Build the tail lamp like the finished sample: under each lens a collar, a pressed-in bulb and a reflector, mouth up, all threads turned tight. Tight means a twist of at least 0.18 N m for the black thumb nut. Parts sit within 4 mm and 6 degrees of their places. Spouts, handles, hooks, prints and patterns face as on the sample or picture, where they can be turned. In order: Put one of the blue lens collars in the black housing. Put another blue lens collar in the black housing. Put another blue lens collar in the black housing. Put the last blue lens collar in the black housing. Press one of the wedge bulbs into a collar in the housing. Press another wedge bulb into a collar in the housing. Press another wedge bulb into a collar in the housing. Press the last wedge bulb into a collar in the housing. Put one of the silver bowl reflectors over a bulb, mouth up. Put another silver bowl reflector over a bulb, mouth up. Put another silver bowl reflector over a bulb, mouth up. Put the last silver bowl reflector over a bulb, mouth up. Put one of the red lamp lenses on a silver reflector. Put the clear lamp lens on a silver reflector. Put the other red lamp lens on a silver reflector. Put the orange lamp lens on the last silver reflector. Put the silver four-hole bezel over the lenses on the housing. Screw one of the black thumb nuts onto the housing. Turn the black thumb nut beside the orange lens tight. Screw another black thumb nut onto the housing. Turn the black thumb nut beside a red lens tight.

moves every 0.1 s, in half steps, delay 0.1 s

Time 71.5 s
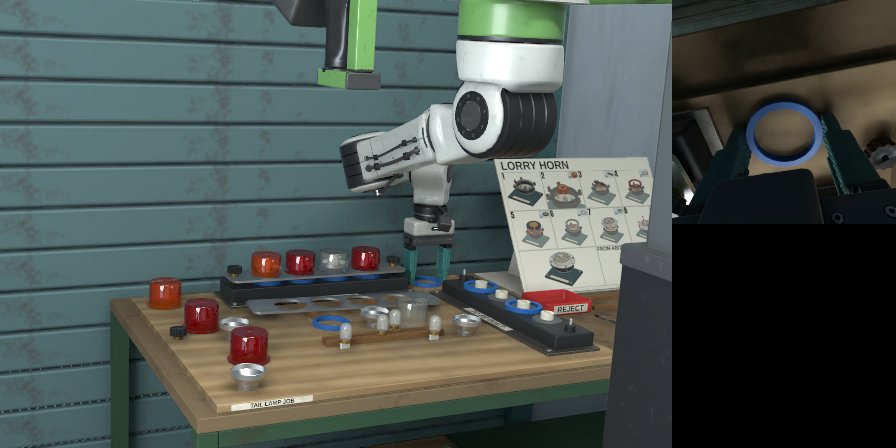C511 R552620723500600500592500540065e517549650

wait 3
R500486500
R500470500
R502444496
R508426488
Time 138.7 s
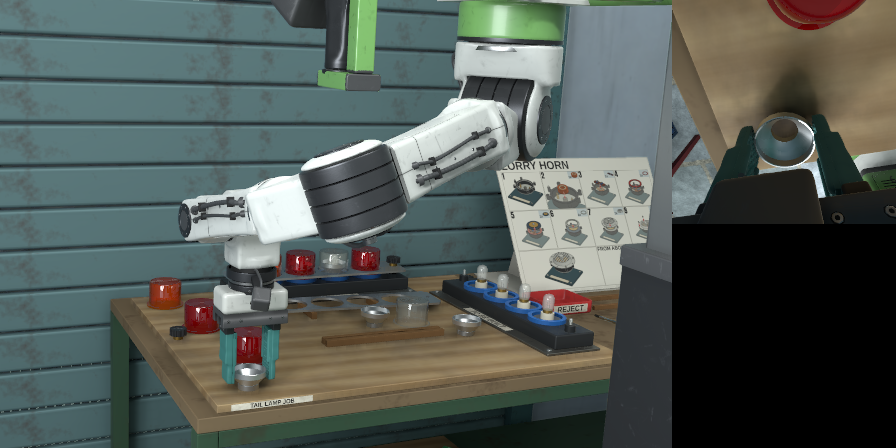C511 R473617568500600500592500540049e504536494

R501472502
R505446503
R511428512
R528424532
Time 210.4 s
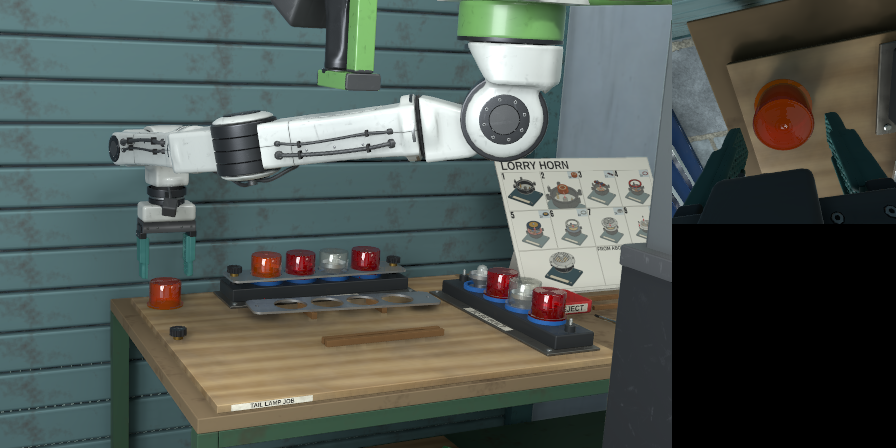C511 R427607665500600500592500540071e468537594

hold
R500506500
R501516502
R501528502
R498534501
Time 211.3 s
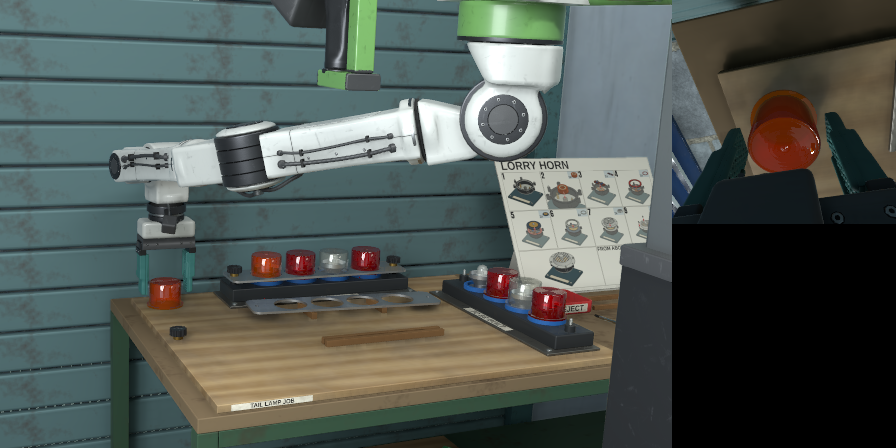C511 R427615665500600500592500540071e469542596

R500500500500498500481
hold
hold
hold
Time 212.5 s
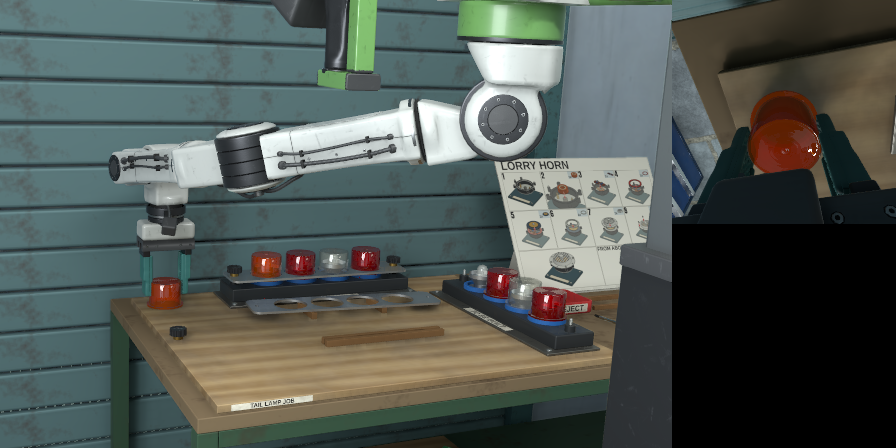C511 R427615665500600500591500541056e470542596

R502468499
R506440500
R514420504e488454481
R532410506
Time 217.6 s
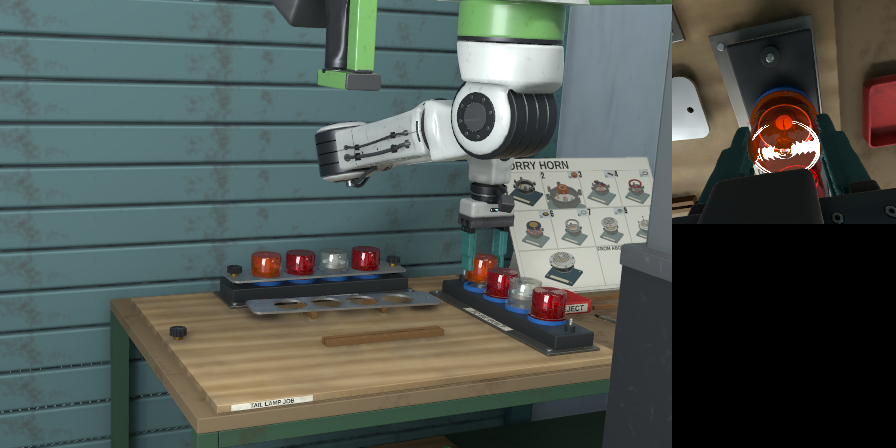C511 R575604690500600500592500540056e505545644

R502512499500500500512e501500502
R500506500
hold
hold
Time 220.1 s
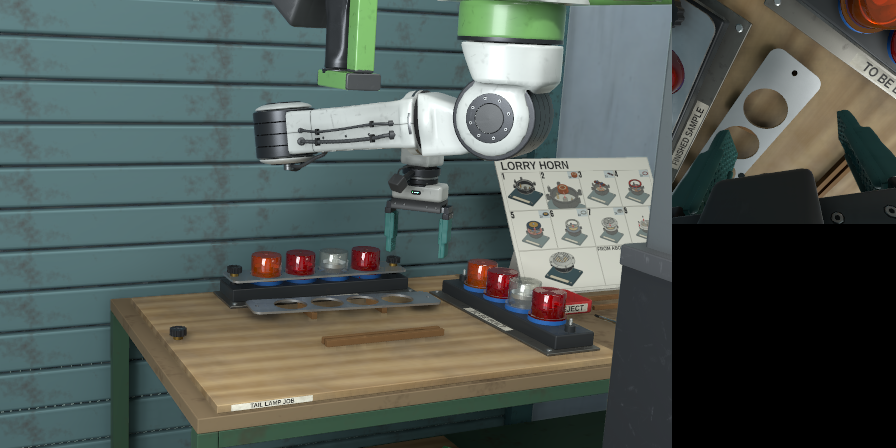C511 R538595678500600500589500454091e479535620

R446502481500538500500
R444502482500538500500
R444502482498538501500e477490459
R446504481498538501500e477484459
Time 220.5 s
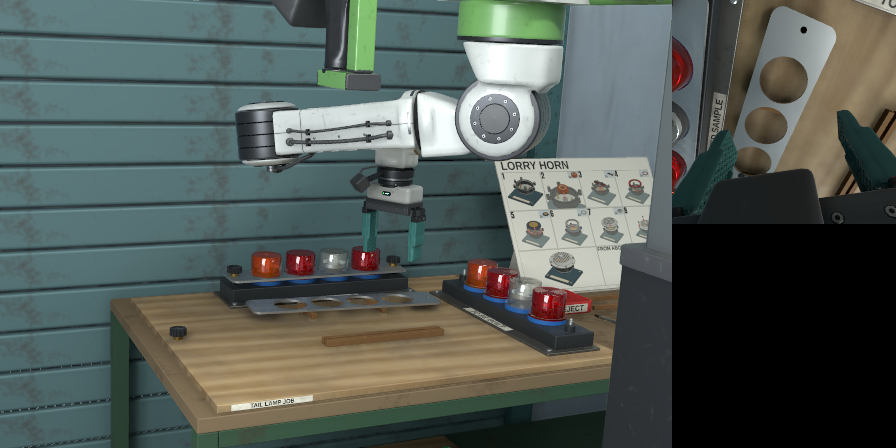C511 R526596674500600500572500431091e473534610

R446504481500538500500
R446508481500538500500
R446516481500538500500
R450532483500536500500
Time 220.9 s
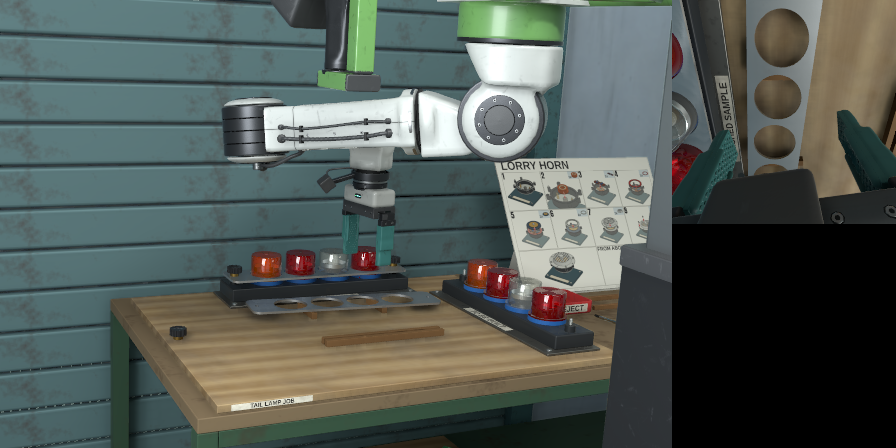C511 R515598670500600500550499413091e469533601

R458544486500530500500
R474542491501518502500
R488532495501508502500
R497518500
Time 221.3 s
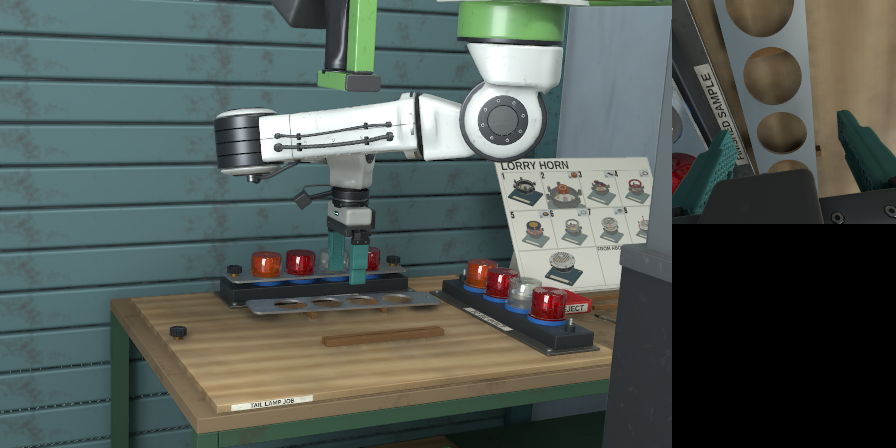C511 R508606668500600500536500407091e468537596

R500506500
R500500500500500500500
hold
hold
R502498499500500500491
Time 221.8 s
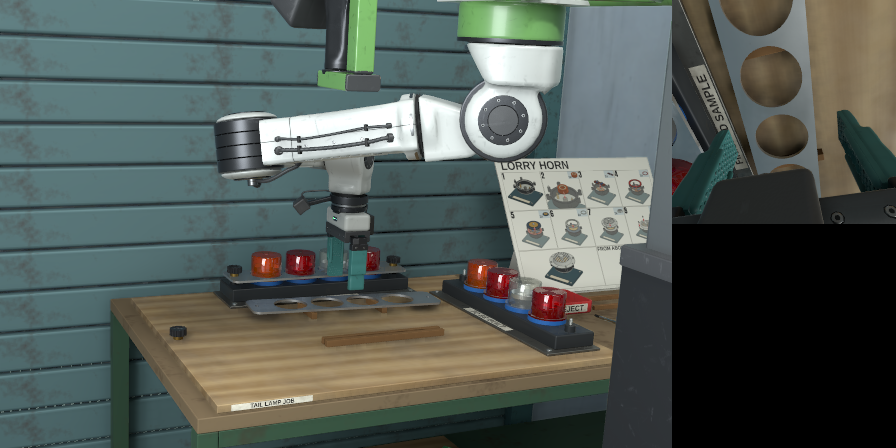C511 R508607668500600500536500407091e469538596

hold
hold
hold
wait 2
R501502502
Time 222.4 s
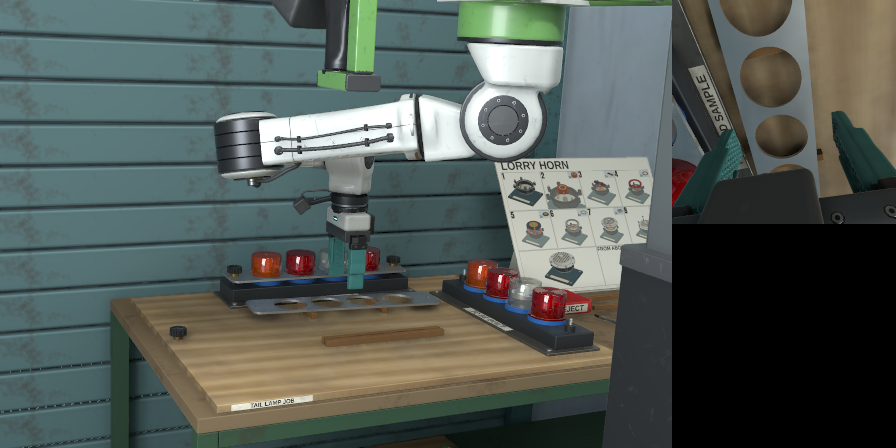C511 R508607668500600500536500407082e469538596

R504508507500502500500
R508520512500506500500e506504516
R508540512500506500500
R507554508
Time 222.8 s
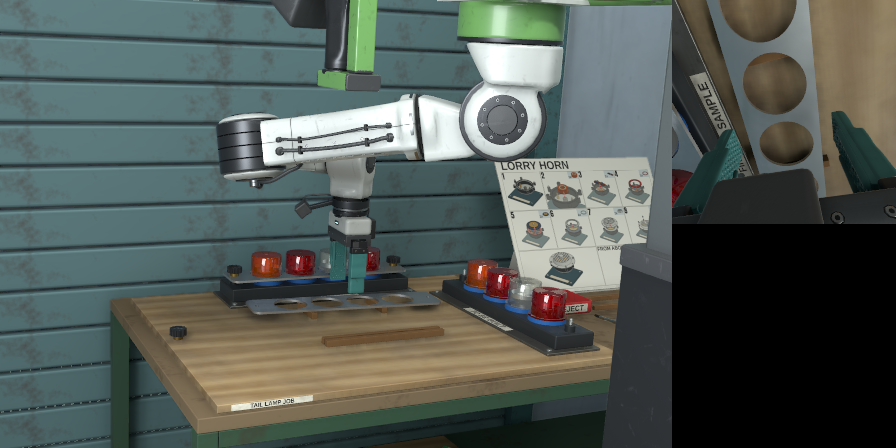C511 R510612670500600500533500406082e470539599

R503548503500502500500
R501530502
R500514500
R500504500
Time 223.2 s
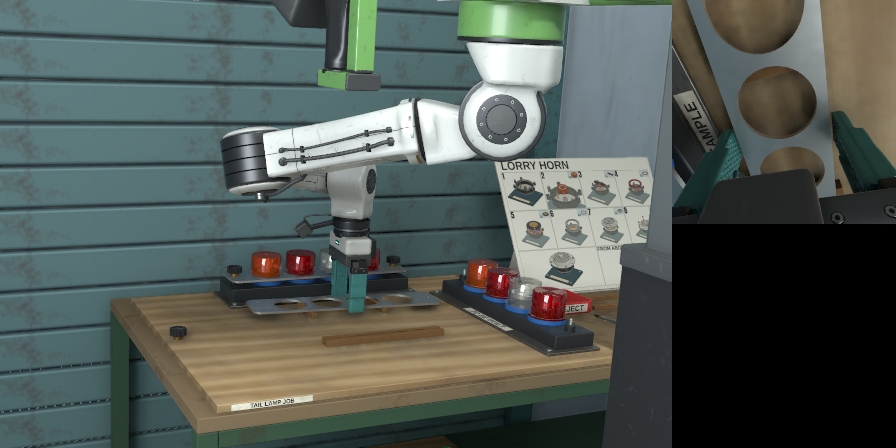C511 R510619670500600500532500405082e471544599

hold
R502500499500500500484
hold
R500498500
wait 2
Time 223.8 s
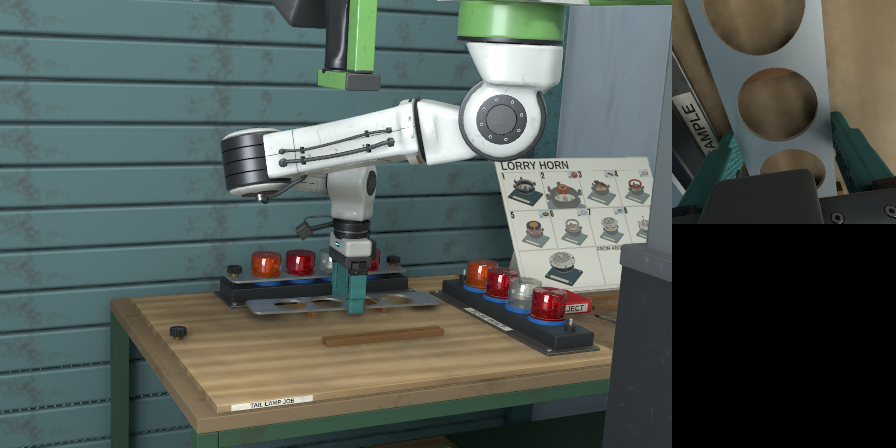C511 R510619670500600500532500405077e471544599

hold
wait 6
R500484500
R500468500
R500442500e492464499
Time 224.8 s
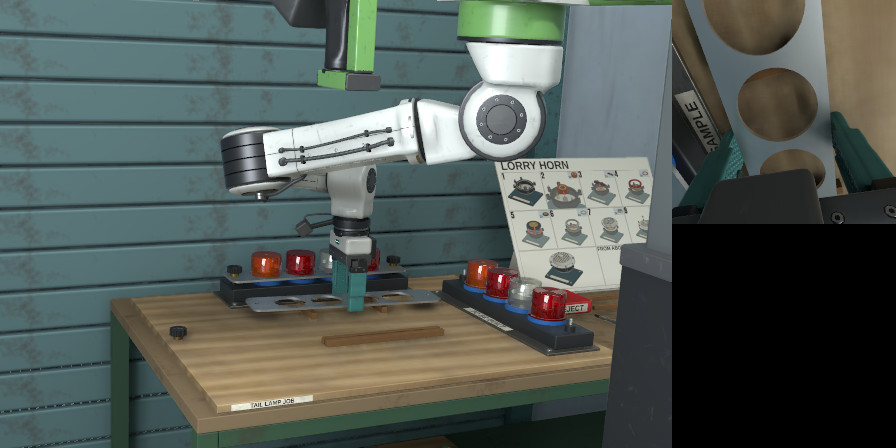C511 R510616670500600500532500405077e471543599

R502420499500498500500e490452501
R507404499500496500500e490448501
R514408498500492500500e494452505
R533436498500480500500e502468517
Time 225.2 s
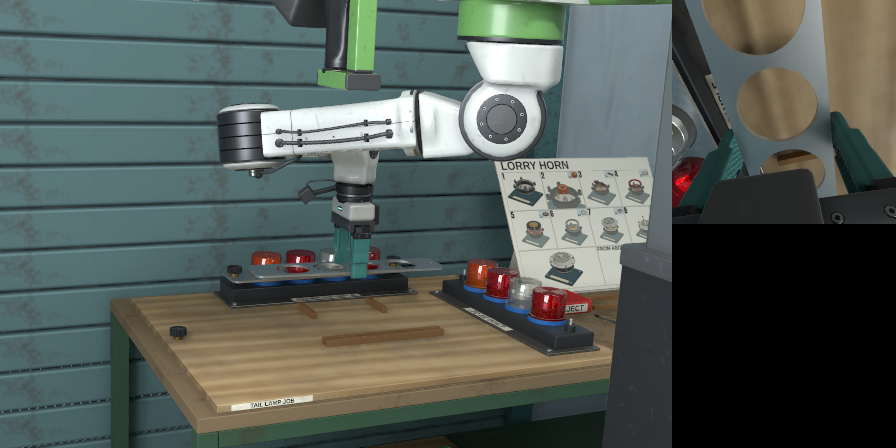C511 R511598670500600500536500407077e469532599

R551468498500468500500e508486527
R558488499500464500500
R558494497499464498500
R558498497499464498500
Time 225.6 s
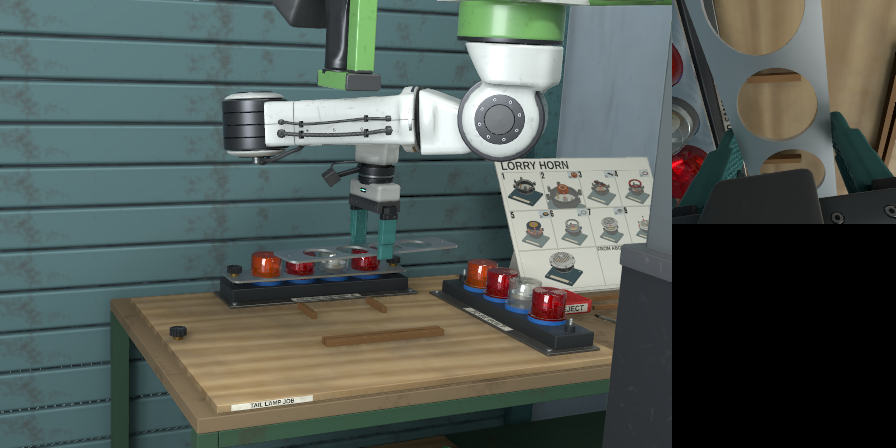C511 R523594669500600500558500419077e471531605

R560498498500464500500
R560498498500464500500
R558500497500464500500
R558500497500464500500
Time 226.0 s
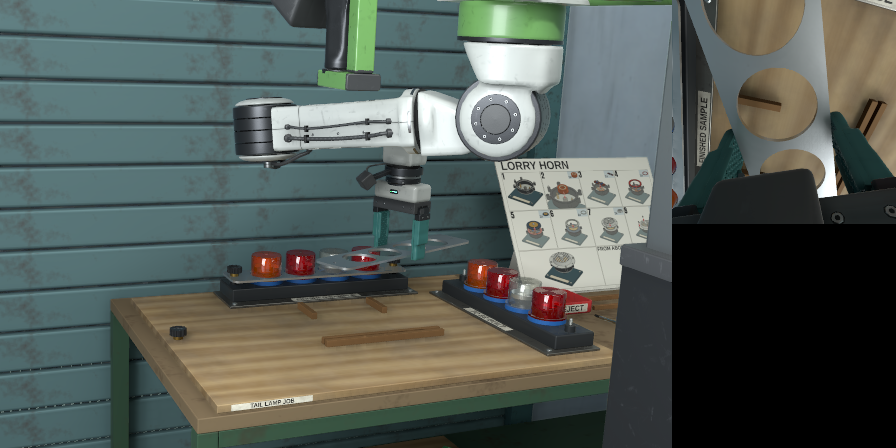C511 R537594669500600500580500440077e475534613

R560500498500464500500e524508540
R560500498500464500500e524504540
R558500497500464500500e526510538
R558500497500464500500e525512537
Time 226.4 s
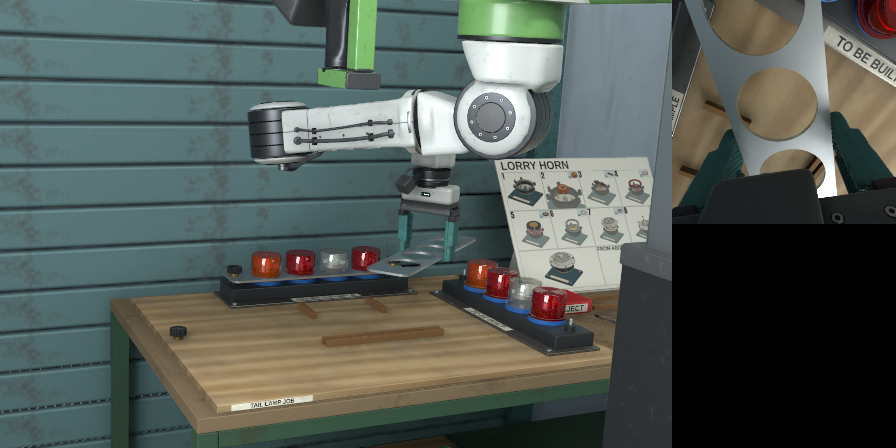C511 R548594668500600500592500461077e480536622

R558498497500462500500e529510539
R558498497500462500500e532510539
R560498498502464499500e534510539
R560500498502464499500e536512538
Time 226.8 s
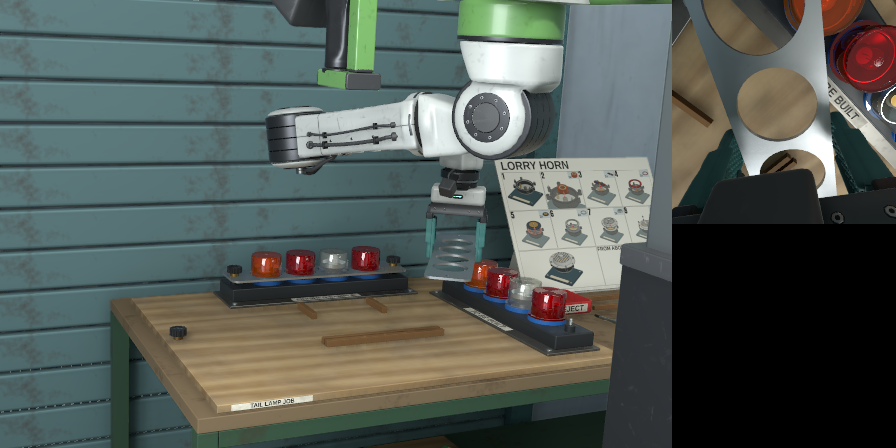C511 R560594668500600500599500488077e487538630

R558498497499464498500e539512538
R558500497499464498500e540512537
R555500496500464500500
R554500498500466500500
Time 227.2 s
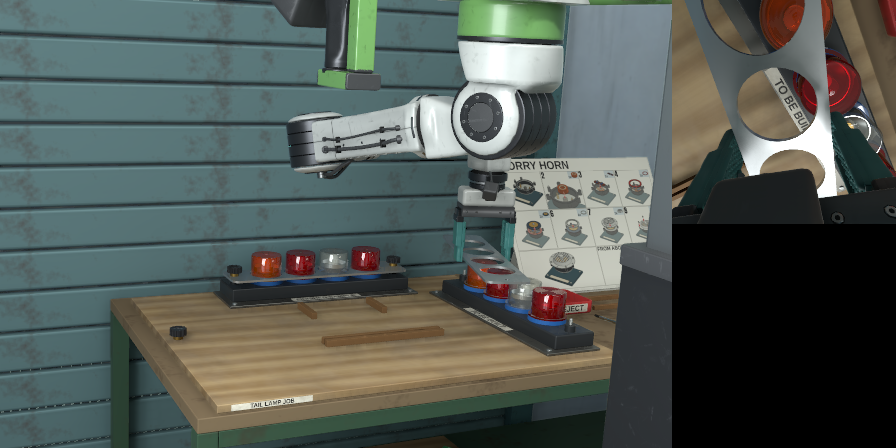C511 R573594667500600500599500515077e496541638

R551502498500468500500
R547506499500472500500
R541510498500476500500
R527516497500482500500
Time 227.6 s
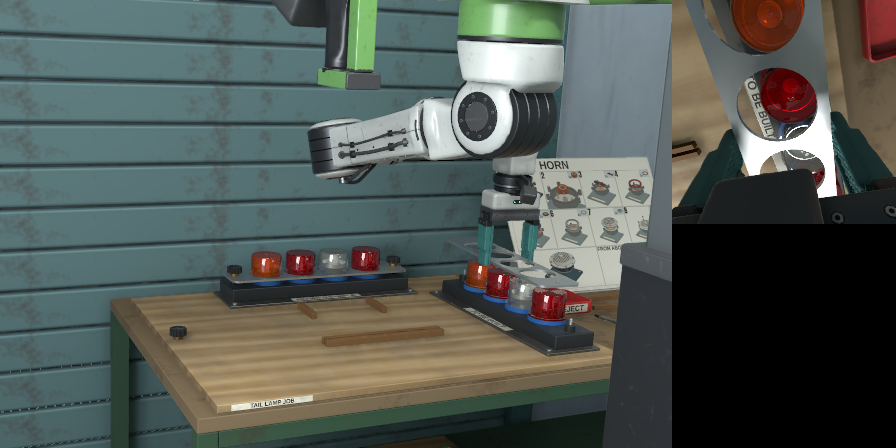C511 R583596667500600500593500536077e504544644

R514520498
R504512499502498499500
hold
R500498500500498500500
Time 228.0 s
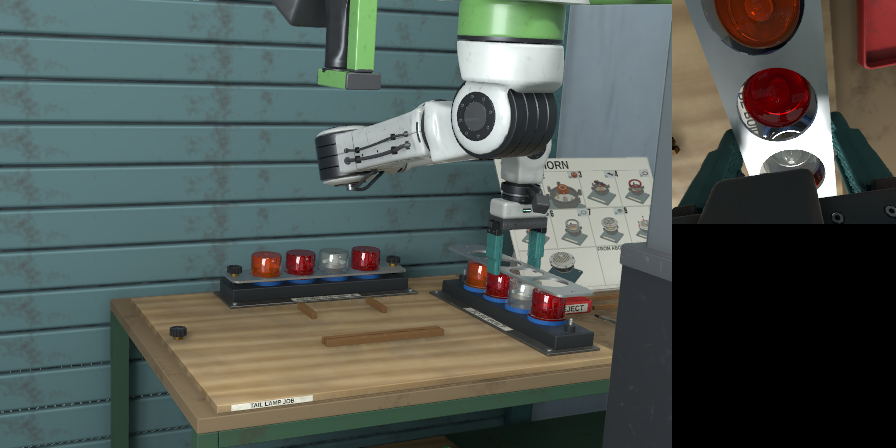C511 R585599667500600501592500540077e505546644

hold
hold
R500508500
R500518500e499504498
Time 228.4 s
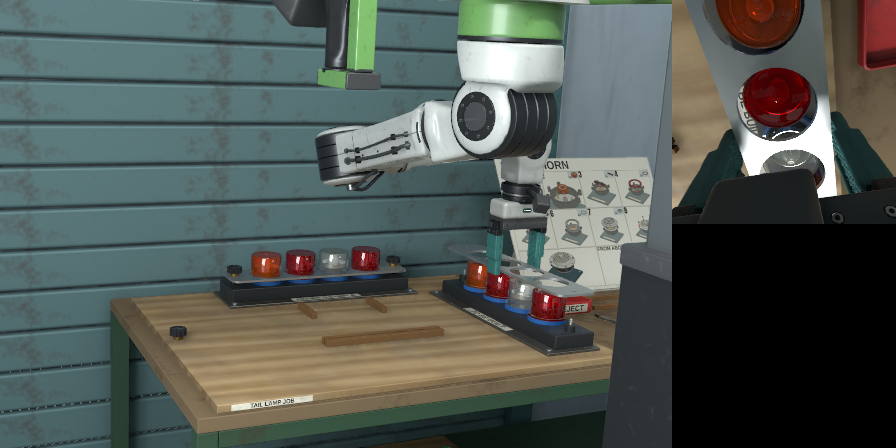C511 R585599667500600500591500541077e506546644

R500524500e497506497
R499524498
R499524498
R500524500
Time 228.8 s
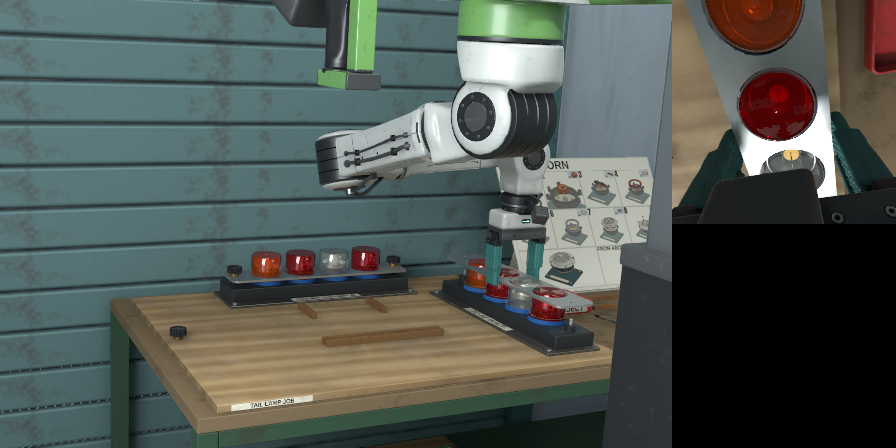C511 R585605667500600500591500541077e505548643

R500526500
R500526500
R500522500
R500518500
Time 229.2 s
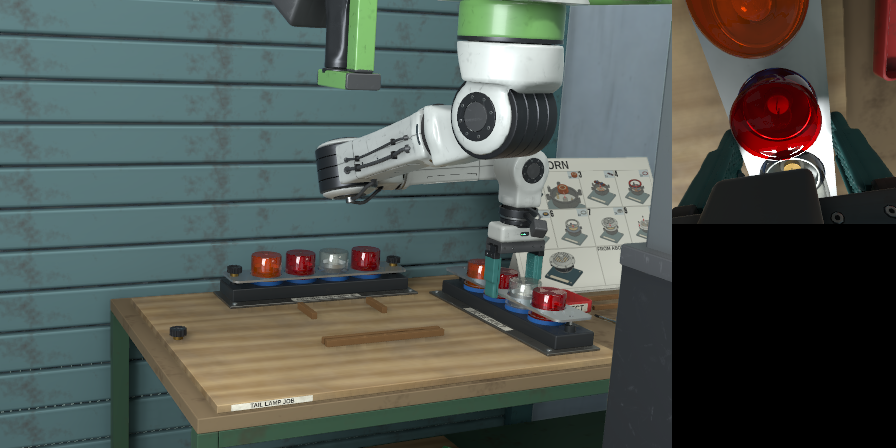C511 R585611667500600500591500540077e506552642

hold
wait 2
R502500499500500500511
hold
hold
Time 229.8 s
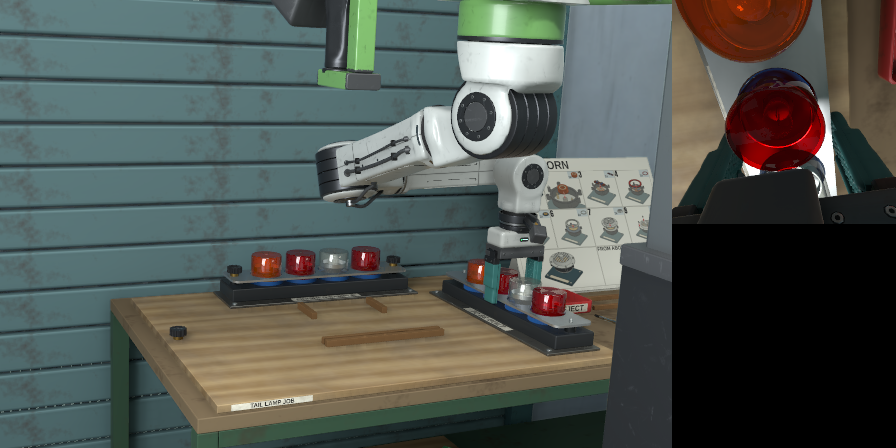C511 R585612667500600500591500541077e506553642

R500498500
hold
hold
hold
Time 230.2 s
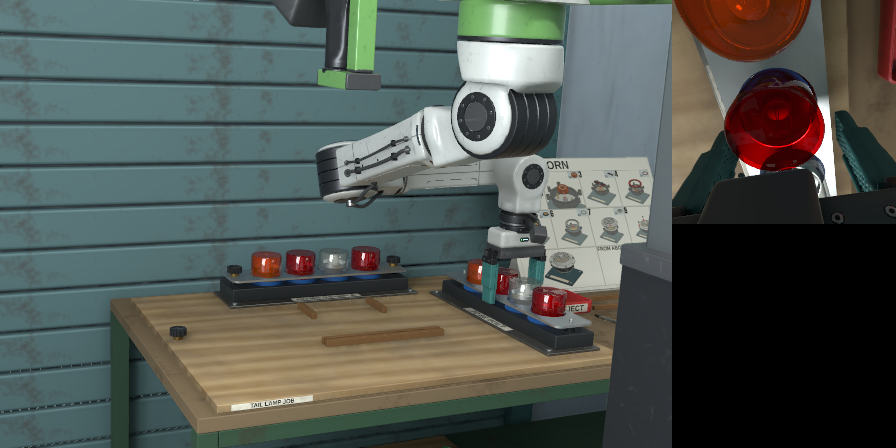C511 R585612667500600500591500541088e506552642

hold
R500488500
R500472500
R500446500e496468511
R498428504500498500460e498456515
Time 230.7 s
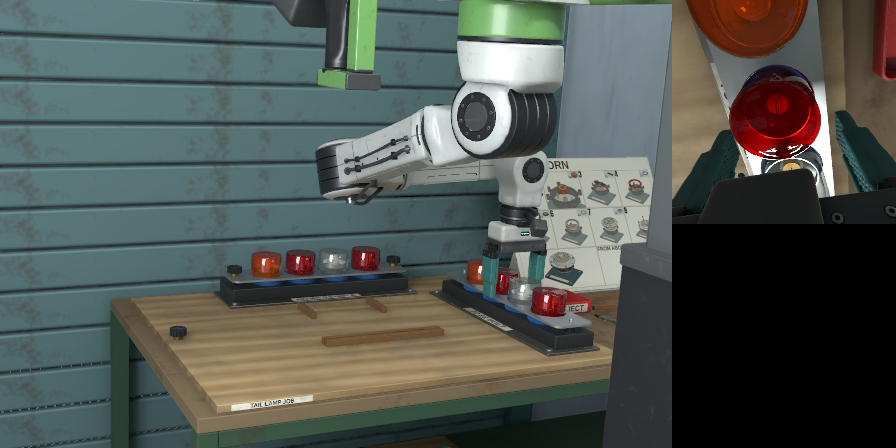C511 R585606667500600500591500541088e506549643

R496426525500490500460
R491440550500480500460
R484464573500472500500
R482486585500468500500
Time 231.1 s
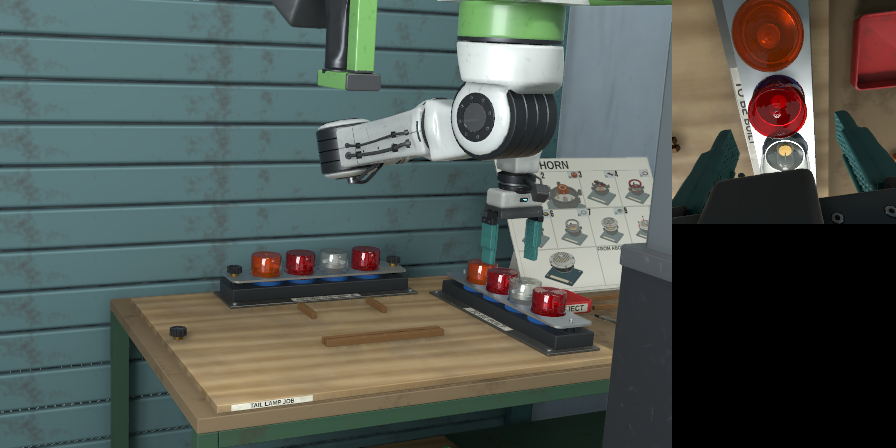C511 R583593676500600500585500552081e506542646

R480498592500464500460e518488514
R481502594500464500500e524486519
R481502594501464502500e527490519
R483504592503464500500e531492520
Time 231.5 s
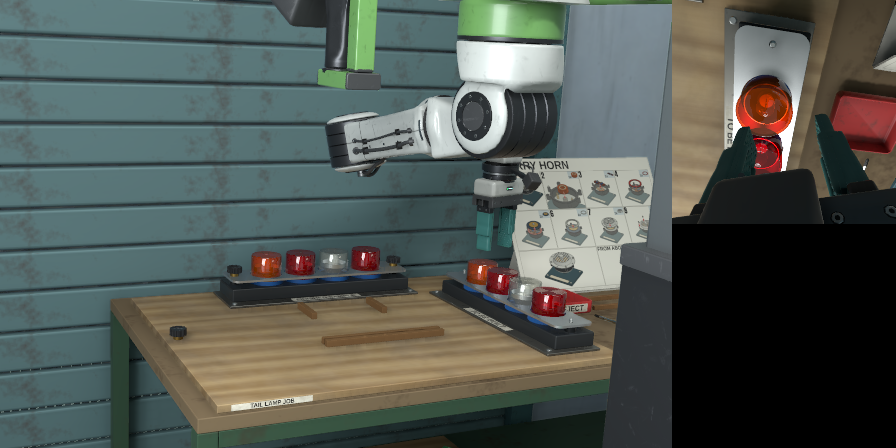C511 R579593696500600499569501573047e511540649

R481502591503464500500e534490521
R480504592503464500500e540486524
R481508594500464500500
R483516587500466500500
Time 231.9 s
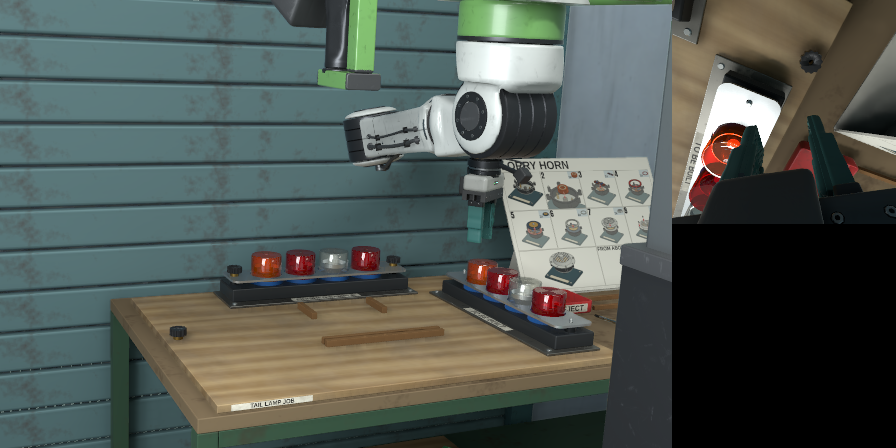C511 R575594716500600499547501588041e520538654

R489540560503476500500
R494560532503488500500
R498556513
R500538503
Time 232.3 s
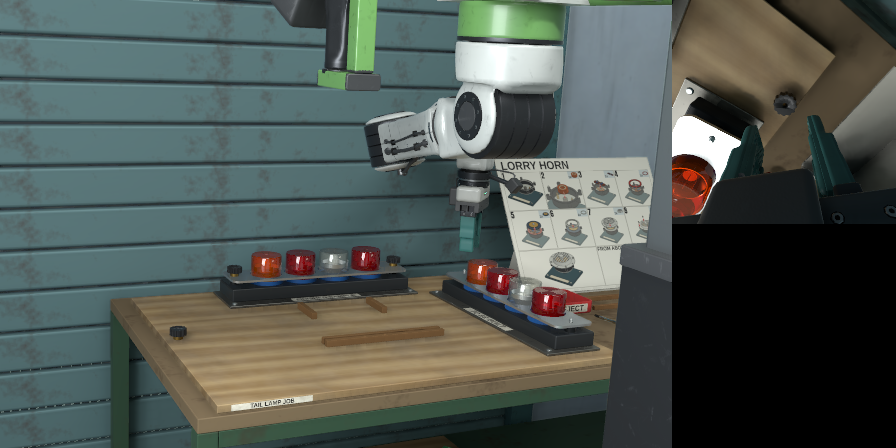C511 R573604725500600499536501593041e527542656

R500518500501500502500
hold
hold
hold
R502502499500502500500
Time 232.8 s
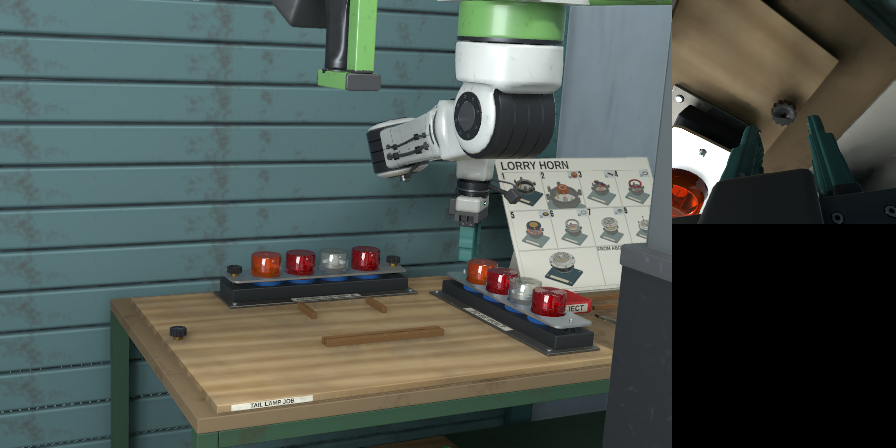C511 R573607725500600500536500593041e528543656

R502506499500506500500
R502514499500514500500
R499522498500518500500
R499536498500514500500
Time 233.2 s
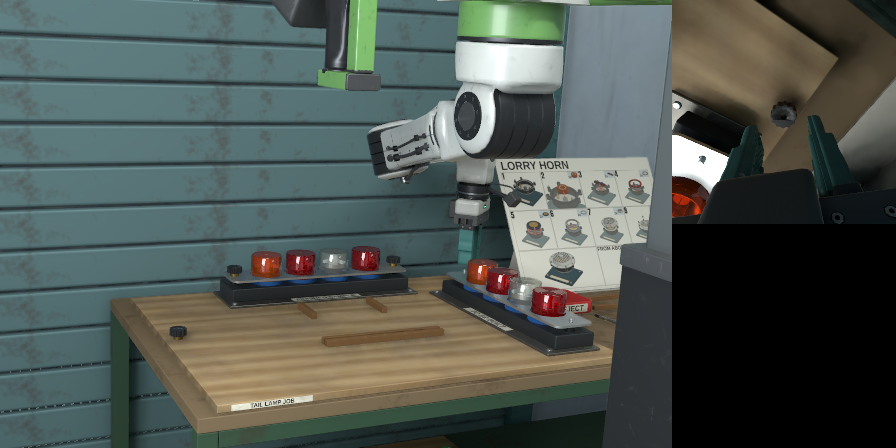C511 R573610725500600500544500590041e528544656

R500546500500508500500e507516496
R502540499
R500524500
R500510500
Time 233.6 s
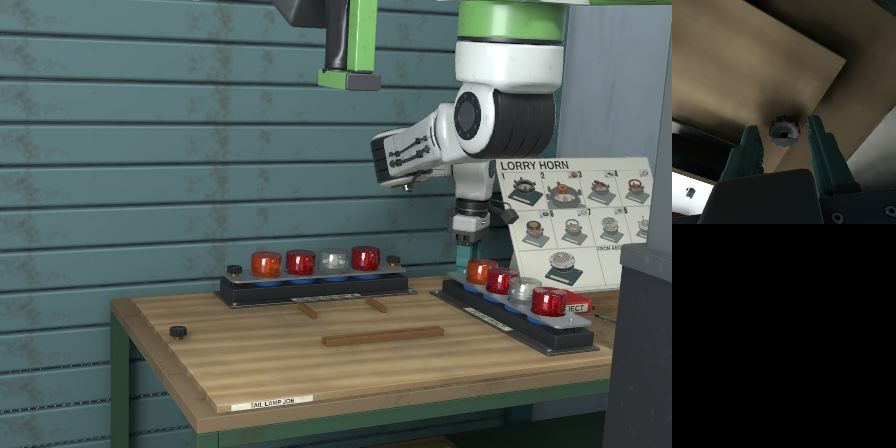C511 R573618725500600500547500588041e530547655

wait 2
R499500498500500500473
hold
R500500500
hold
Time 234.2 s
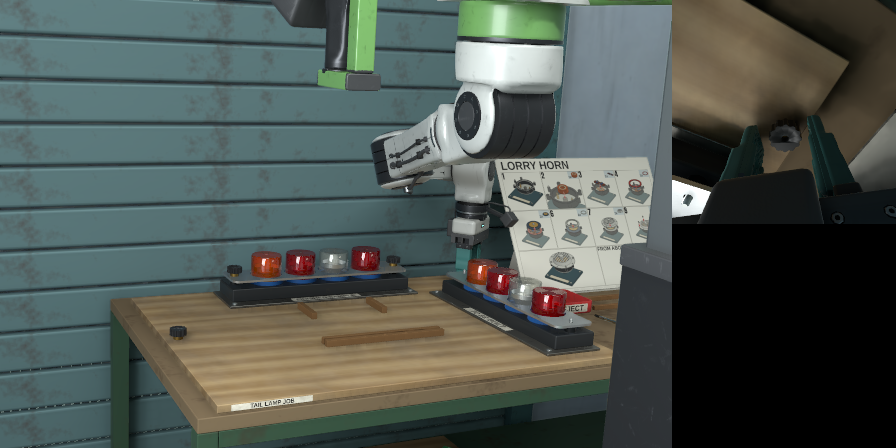C511 R573618725500600500547500588041e530548655

hold
hold
hold
hold
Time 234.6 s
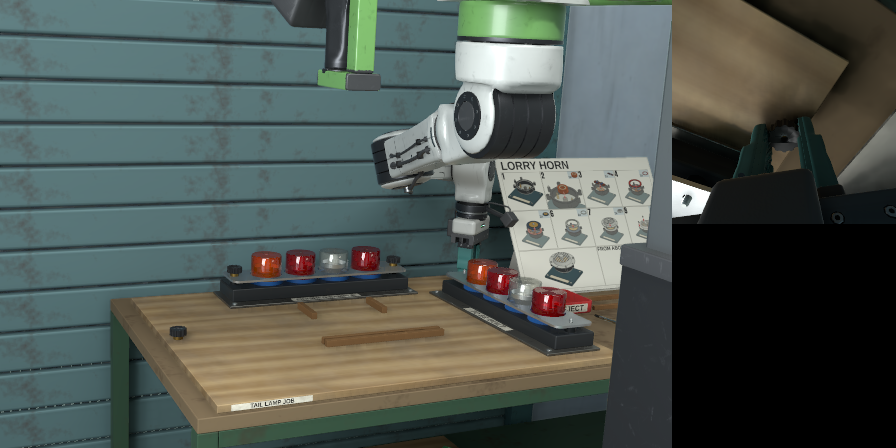C511 R573618725500600500547500588025e530548655

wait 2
R500486500
R500468500
R499442498
R499424496500496500500
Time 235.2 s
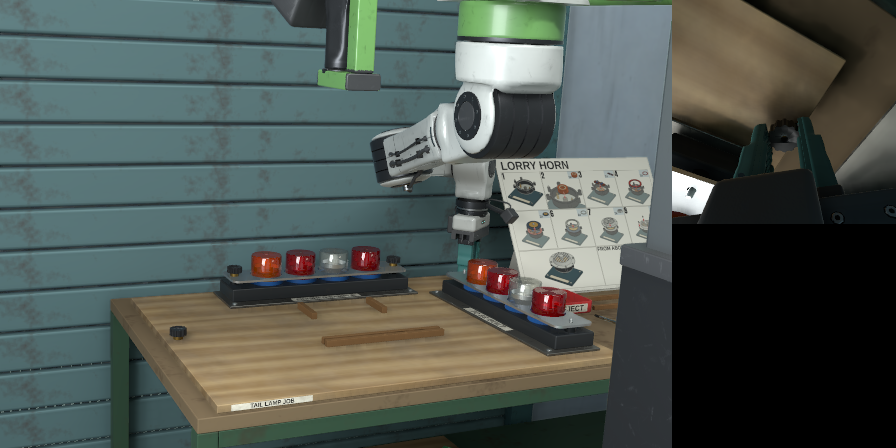C511 R573612725500600500547500588025e528545656

R497430484500482500500e472468498
R495450473500470500500e468480494
R492468467500464500500e465494488
R494478468500462500500e467496487
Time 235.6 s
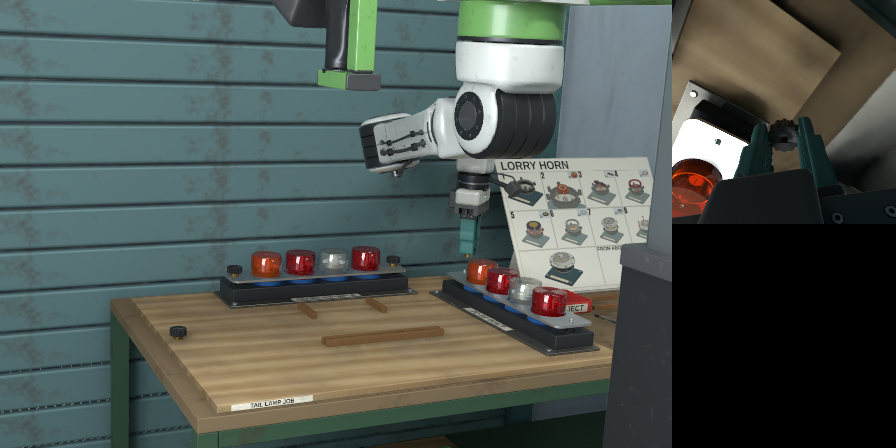C511 R572601721500600500533500594025e522541654

R492484467500462500500e470502487
R492486467499462498500e471504485
R494488468499464498500
R494490468500464500500
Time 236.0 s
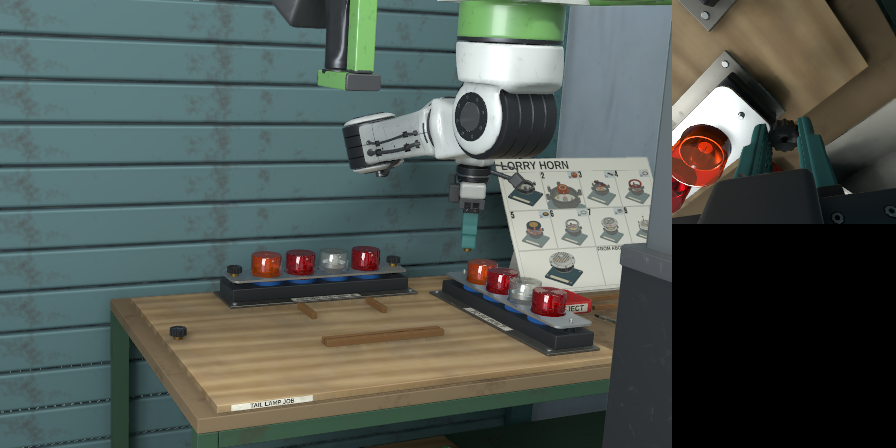C511 R571598714500600500505500600025e515541651

R494490468500466500500
R493492471500468500500
R493496474498470501500
R496500477498472501500
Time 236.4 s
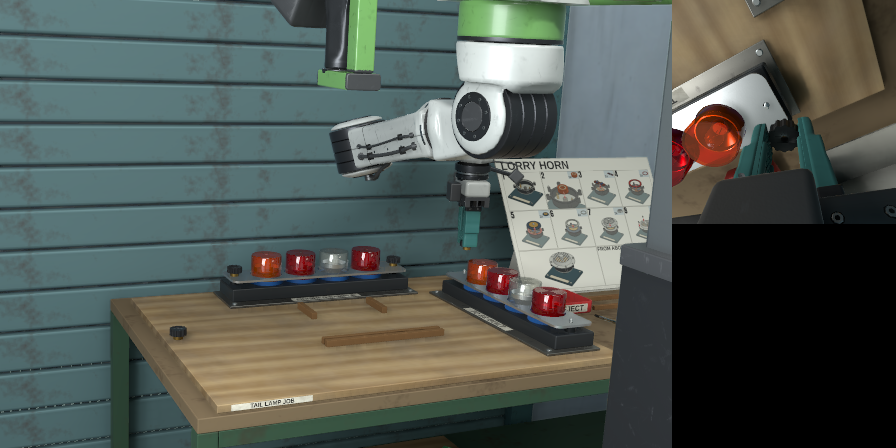C511 R569596708500600501481499598025e511543648

R497504481500480500500
R498508489499488498500
R499506496499494498500
R499502498500498500500
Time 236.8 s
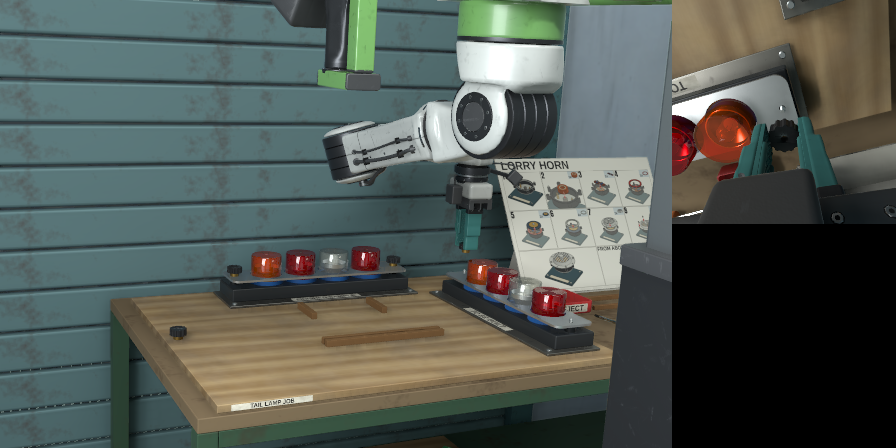C511 R568597704500600500468500595025e509545647

hold
hold
R502510499
R502522499
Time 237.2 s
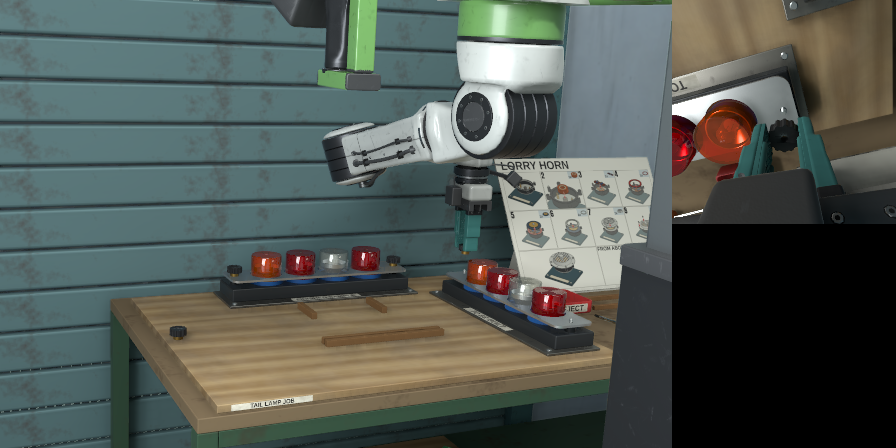C511 R568597704500600500467500595025e509546647

R500532500e500510497
R500536500
R500528500
R500518500500506500500
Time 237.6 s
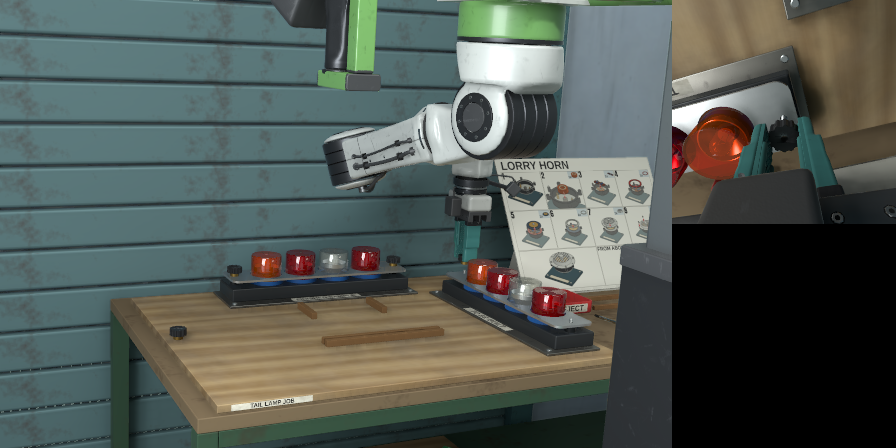C511 R568604704500600500468500595025e510548646

R500508500500534500500
R500502500500568500500
R500500500500592500500e494480502
R500500500500606500500
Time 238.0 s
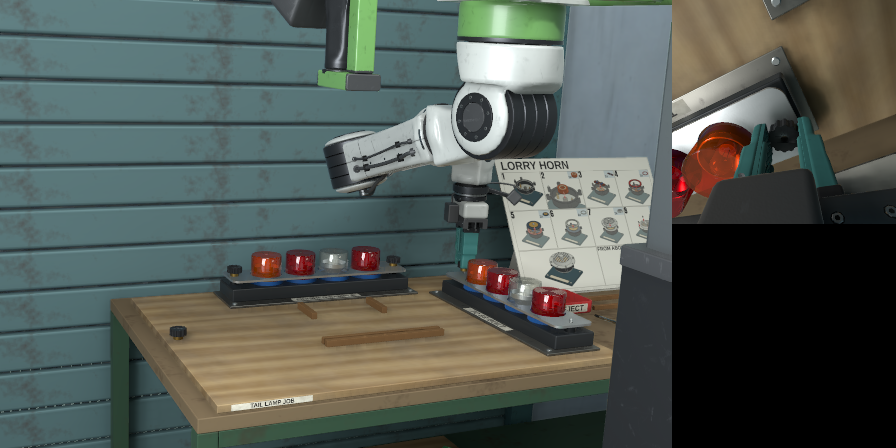C511 R568606704500600500510500599025e509547646

R500500500500612500500
R500500500500614500500e497484503
R500500500500612500500
R500500500500612500500
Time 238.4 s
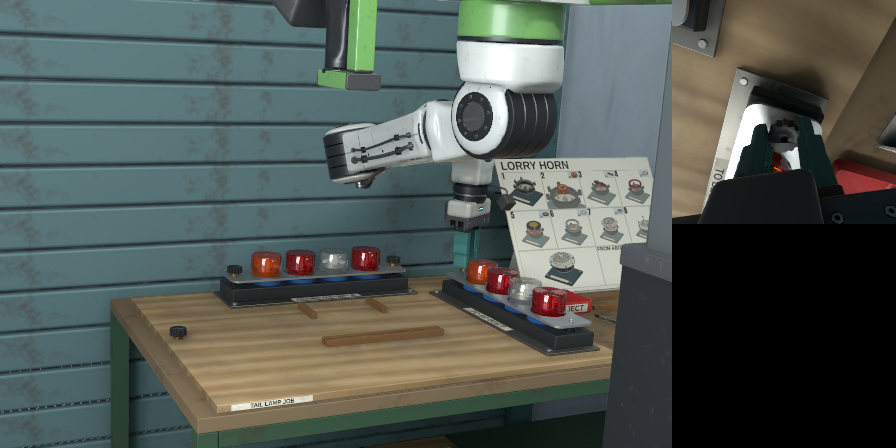C511 R568606704500600500580500560025e509544647

R500500500500614500500e497484503
R500500500500614500500
R500500500500612500500
R500500500500612500500e501488504
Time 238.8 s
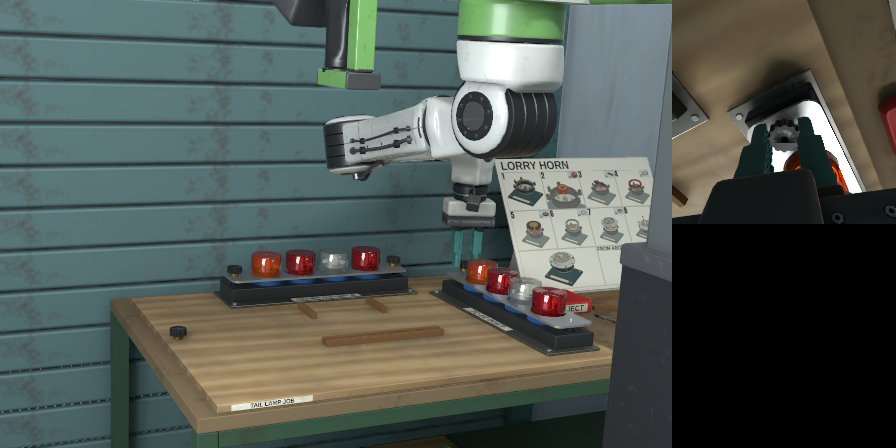C511 R568606704500600500600500491025e509541647

R500500500500614500500
R500500500500614500500e501488504
R502500499500612500500
R502500499500612500500e500488503
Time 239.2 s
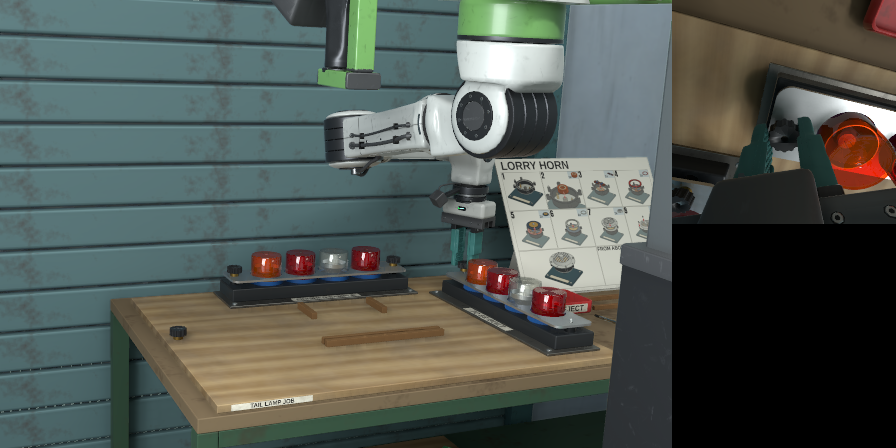C511 R568606704500600500560500420025e508539648

R502500499500614500500
R502500499500614500500e500488503
R502500499500614500500
R502500499500612500500
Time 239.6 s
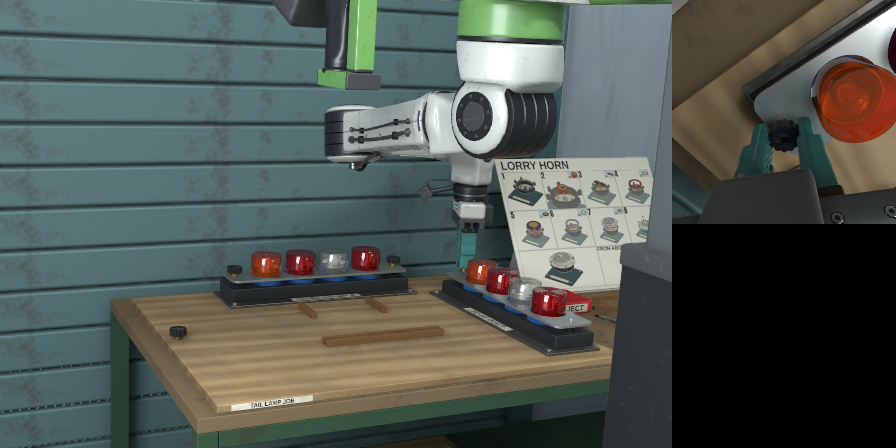C511 R568606704500600500481500402025e508536648

R502500499500612500500e503492503
R502500499500614500500
R502500499500614500500e498488501
R502500499500612500500
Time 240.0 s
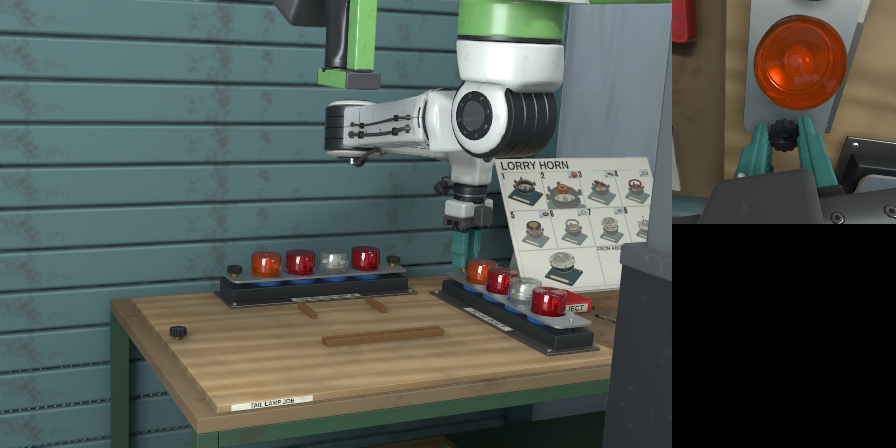C511 R568606704500600500415500448025e508534649

R502500499500602500500
R502500499500584500500
R502500499500550500500e501494502
hold
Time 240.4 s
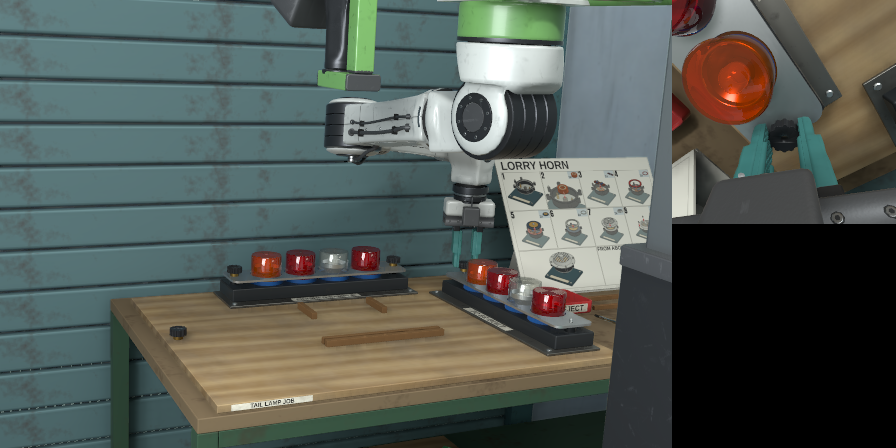C511 R568606704500600500401500515025e508534649

R502500499500504500500
hold
hold
R500500500500498500510
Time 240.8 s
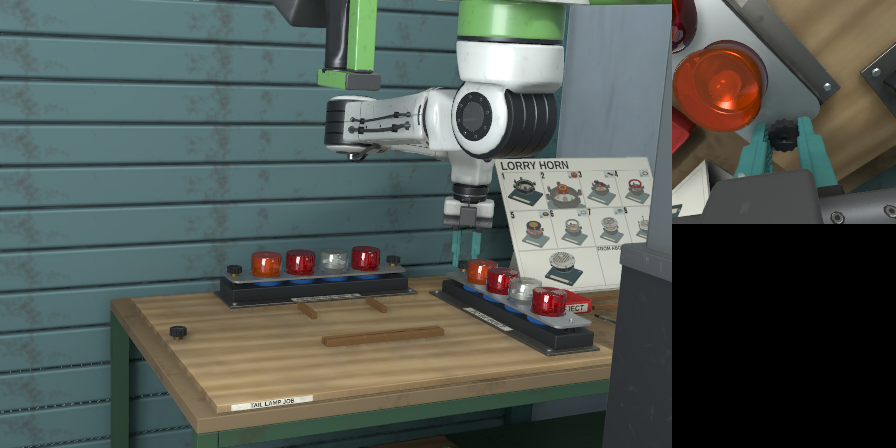C511 R568606704500600500401500517025e508533649

R500500500500498500508
hold
hold
hold
hold
